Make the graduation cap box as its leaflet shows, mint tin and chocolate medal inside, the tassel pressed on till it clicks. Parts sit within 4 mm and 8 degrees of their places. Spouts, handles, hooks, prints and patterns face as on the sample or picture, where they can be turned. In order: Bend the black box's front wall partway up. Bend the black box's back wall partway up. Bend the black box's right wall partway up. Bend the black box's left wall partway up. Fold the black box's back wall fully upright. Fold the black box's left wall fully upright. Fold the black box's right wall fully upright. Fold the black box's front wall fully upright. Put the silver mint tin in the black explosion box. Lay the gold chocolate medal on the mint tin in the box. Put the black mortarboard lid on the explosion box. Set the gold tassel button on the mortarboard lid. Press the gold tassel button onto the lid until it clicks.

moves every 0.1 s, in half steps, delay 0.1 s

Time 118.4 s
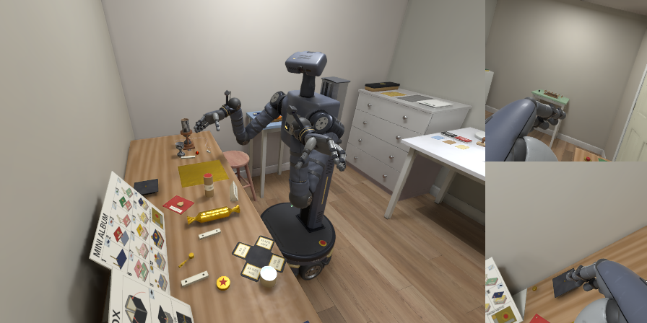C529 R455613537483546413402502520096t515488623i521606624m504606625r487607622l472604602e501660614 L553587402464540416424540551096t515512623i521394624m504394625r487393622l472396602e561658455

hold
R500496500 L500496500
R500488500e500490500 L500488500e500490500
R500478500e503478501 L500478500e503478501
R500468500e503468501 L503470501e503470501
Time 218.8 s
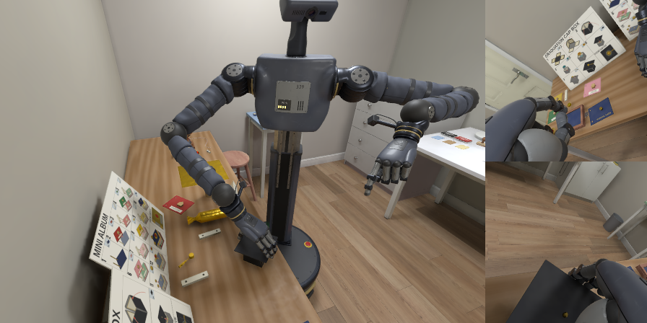C529 R512663398505600505590498457096t515482620i520610623m504607625r487608621l472601604e437588458 L594596385500597476578516561000t533422595i529390621m505460564r491462559l479462554e682556453

hold
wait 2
Rt499504501i501496502m500497501r500499500
Rt500501500i500499500m500499500
Rt500499500i500501500m500501500r500501500l500501499
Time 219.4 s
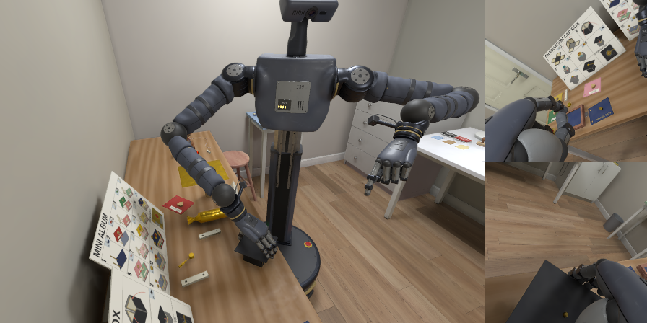C529 R512663398504600505590498457096t515482620i521610623m504607625r487608621l472601604e437588458 L594596385500597476578516561000t533422595i529390621m505460564r491462559l479462554e682556453

Rt500498499i500504499m500502499r500502499l500502498
Rt500498498i500508496m500504498r500504498l500504497
Rt500497497i500505497m500505497r500505497l500505497
Rt500494496i500507495m500509494r500507495l500509494
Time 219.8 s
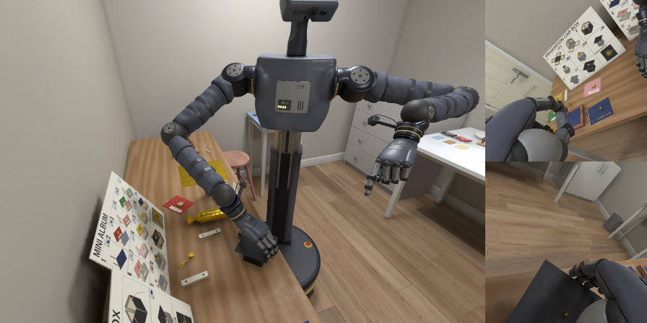C529 R512663398504600505590498457096t515478618i521616620m504611623r487612619l472605601e437588458 L594596385500597476578516561000t533422595i529390621m505460564r491462559l479462554e682556453

Rt499497498i500503497r500507495l500509494
Rt500499499l500507495
Rt500501500l500504497
Ri500499500
hold
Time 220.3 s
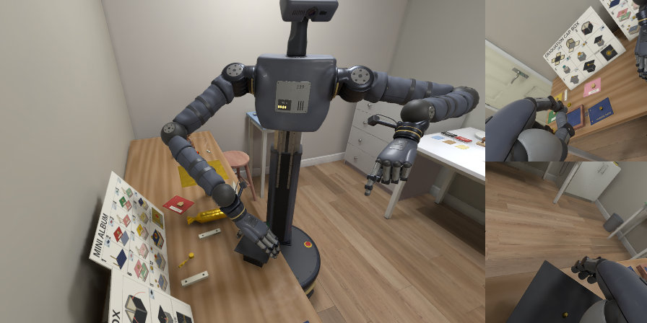C529 R512663398505600505590498457096t515476616i521618617m504618618r487619614l472615594e437588458 L594596385500597476578516561000t533422595i529390621m505460564r491462559l479462554e682556453

R500498500
R500488500
R500476500
R500464500
R499458503
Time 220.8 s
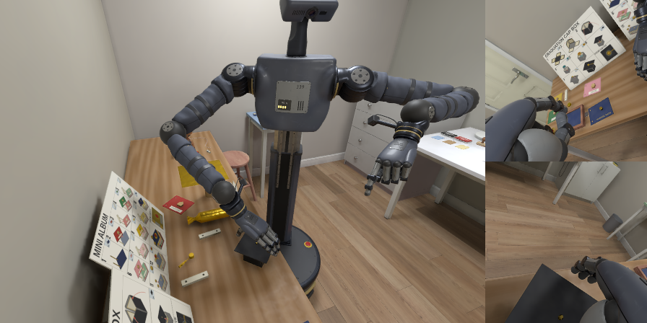C529 R512660398504600505590498457096t515476616i521617617m504618618r487619614l472615594e436587458 L594596385499597476578516561000t533422595i529390621m505460564r491462559l479462554e682556453

R501470502
hold
hold
hold
Rm500499500
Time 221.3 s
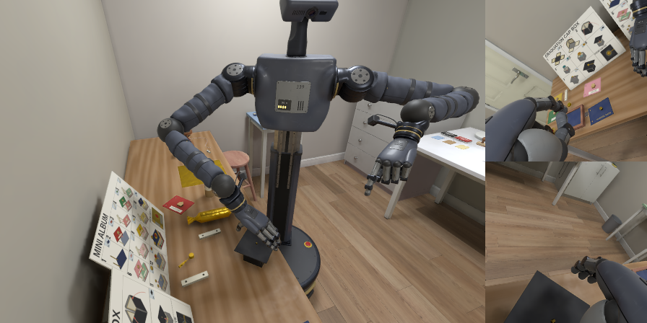C529 R512655398504600505590498457096t515476616i521617617m504618618r487619614l472615594e434584458 L594596385499597476578516561000t533422595i529390621m505460564r491462559l479462554e682556453

Rt500503502i498497503m500480502r500491503l500499501
Rt501506504i496493505m500447492r500457502l501480511
Rt500510506i495489506m502434469r502428477l504444507
Rt502510505m503450457r502438456l507429479
Rt501507503m502478470r504467456l505449457
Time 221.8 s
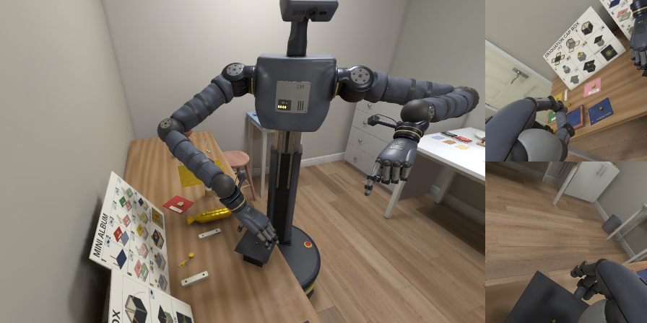C529 R512655398505600505590498457092t516481620i517611621m504566609r486572614l473590606e434584458 L594596385499597476578516561000t533422595i529390621m505460564r491462559l479462554e682556453

Rt499503501m501495488l504480463
Rm500499494r500499493l501498481
Rt499500500i500499500r500500494l501501493
Rl500500496
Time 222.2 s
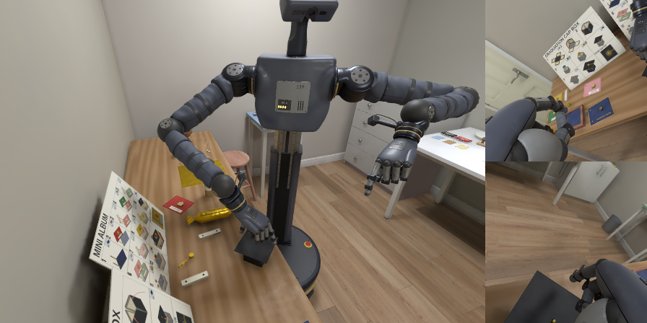C529 R512655398505600505590498457072t515488623i515606623m506544578r490540571l479539563e434584458 L594596385499597476578516561000t533422595i529390621m505460564r491462559l479462554e682556453

R494496500499500503500t500511502i500488502
R473490501497502503500t500517502i500481502m500500499
R448488502493506504500t500516501
R428498505490508508500t500511500i500487500e464476537
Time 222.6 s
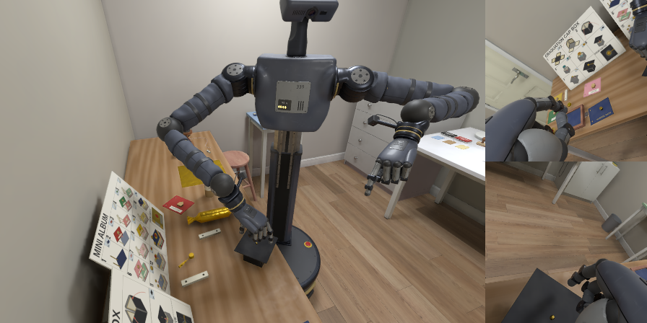C529 R508653398503600503590499456052t515500625i515591625m506544575r490540566l478539559e431582462 L594596385499597476577516561000t533422595i529390621m505460564r491462559l479462554e682556453

R416510507490508508500t500511500i500488500
R411514504490508508500t500514500i500488500
R409514505490508508500t500512500i500489500
R409514505490508508500t500509500i500495500
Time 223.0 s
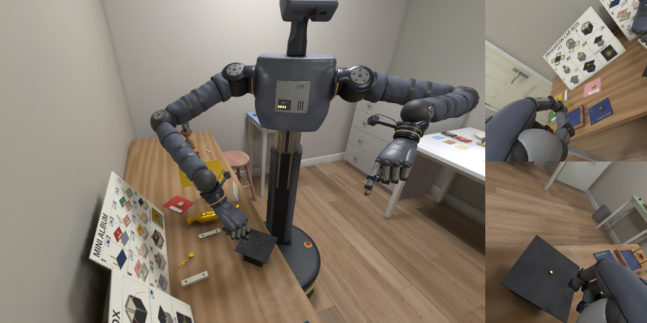C529 R489655399497600495587500450029t515516625i515576626m506544574r490540566l478539559e424578472 L594596385499597476578516561000t533422595i529390621m505460564r491462559l479462554e682556453

R411514504488508508500t500498500
R411516506488508508500t500503499i500493499m500500499r500500498l501501499
R411516504490508508500t500503500i500498500m500499500r500501500l501500500
R413516503490508508500t500505499i500497499e485484532
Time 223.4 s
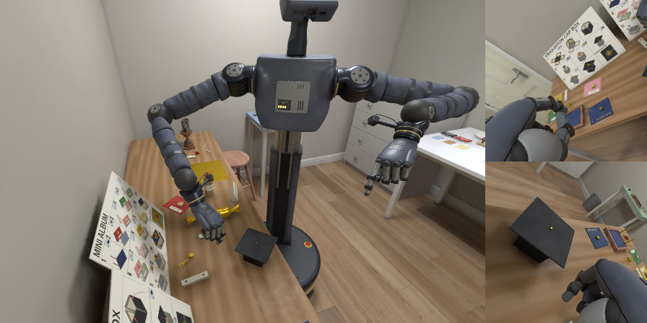C529 R469659400491599487583501445021t515520624i516569625m506544574r490540565l479539559e419576481 L594596385499597476578516561000t533422595i529390621m505460564r491462559l479462554e682556453

R422518505489508506500t499500500i500502500m500500501r500500501l500500501
R440526503491506505500t500501500
R461530502493504504500
R484518501495502504500i499500500
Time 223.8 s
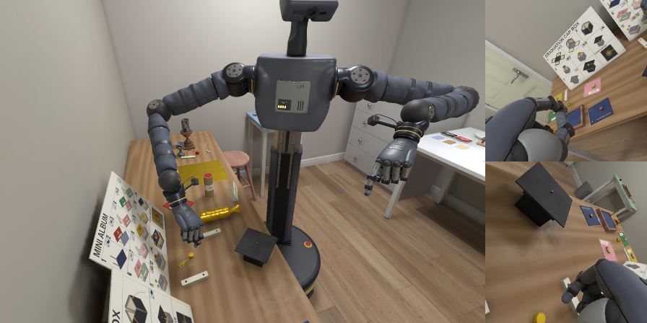C529 R454663400486597481581500441019t515522624i516570625m506543574r490540566l479539560e418575485 L594596385499597476578516561000t533422595i529390621m505460564r491462559l479462554e682555453

R496506501
hold
hold
hold
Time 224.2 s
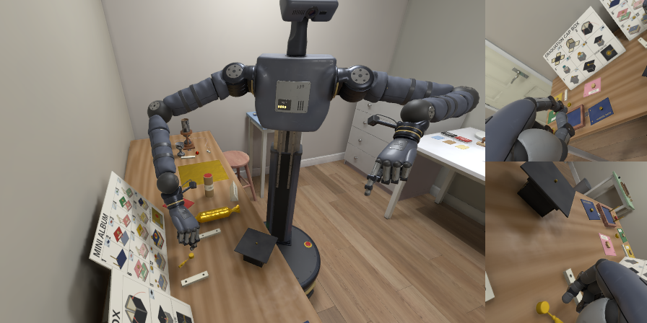C529 R452665400484596479580500440018t515523624i515570625m506543574r490540566l479539560e418575486 L594596385500597476578516561000t533422595i529390621m505460564r491462559l479462554e682555453

hold
R502500499
hold
R502498499
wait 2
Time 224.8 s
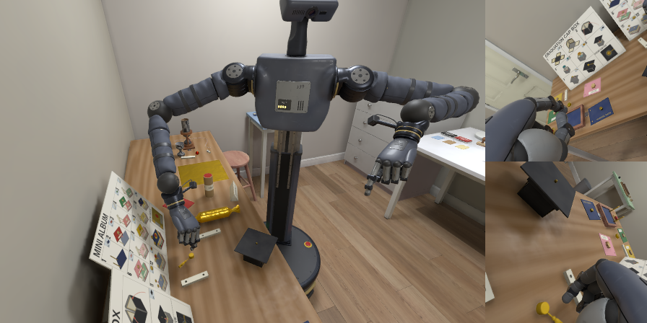C529 R452665400484596479580500440018t515523624i515570625m506543574r490540566l479539560e418575486 L594596385499597476578516561000t533422595i529390621m505460564r491462559l479462554e682555453

R508516497
R513530494500498500500
R513538494
R509536495
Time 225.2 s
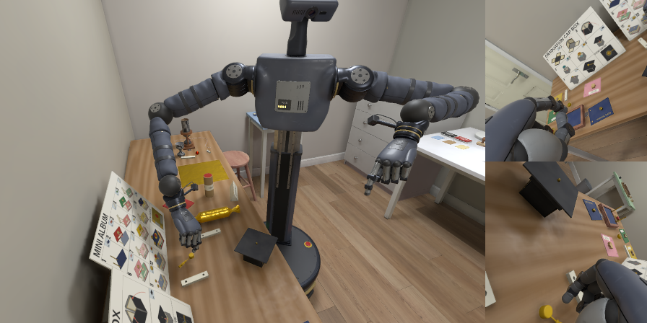C529 R453668399484597479581500441018t515523624i515570625m506543574r490540566l479539560e419578484 L594596386500597476578516561000t533422595i529390621m505460564r491462559l479462554e682555453

R504530499
R500522500
R500512500
hold
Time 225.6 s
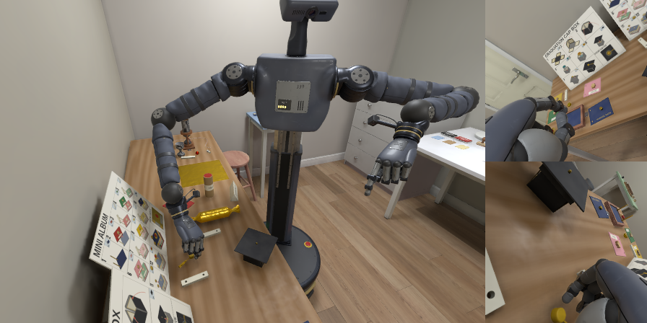C529 R454675399484597479581500441018t515523624i515570625m506543574r490540566l479539560e422582482 L594596385500597476578516561000t533422595i529390621m505460564r491462559l479462554e682555453

hold
Rt500504500i500497500
Rt500505500i500496500
hold
Rt500504500i500496500
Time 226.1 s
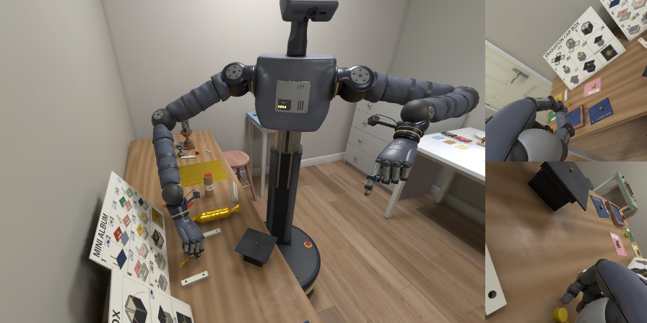C529 R455675399484596479581500441014t515526624i515568625m506543574r490540566l479539560e422582482 L594596385500597476578516561000t533422595i529390621m505460564r491462559l479462554e682555453

Rt500504500i500496500
Rt500504500i500496500
Rt499504500i500496500
Rt499504500i500496500
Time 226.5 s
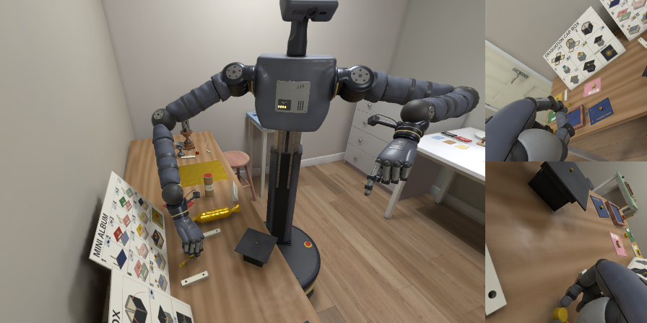C529 R455675399484596479581500441007t515531624i515564625m506543574r490540566l479539560e422582482 L594596385500597476578516561000t533422595i529390621m505460564r491462559l479462554e682555453

Rt500502500i500498500
Rt501503499i501497499m500500499r500500499l500500499
Rt501508497i501492497m500500497r500500497l500500497
Rt501510497i501491497l501500497
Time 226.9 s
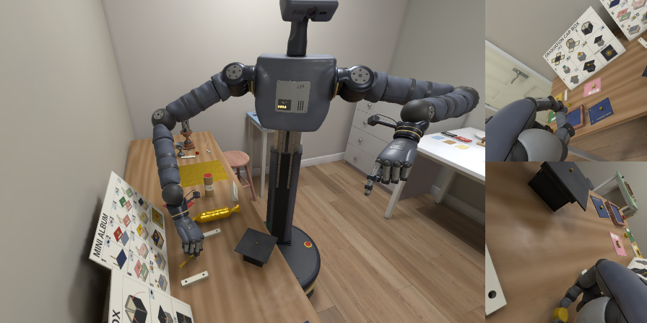C529 R455675399484596479581500441005t515533625i515562626m506543574r490540566l479539560e422582482 L594596385500597476578516561000t533422595i529390621m505460564r491462559l479462554e682555453

Rt501510497i501491497m500500497r500500497
Rt501510497m500500497r500500497l501501498
Ri501491497m500500497r500500497l500500498
R500492500t501510497m500500497r500500497l500500498
R500482500i501490497m500500497r500500497l500500498
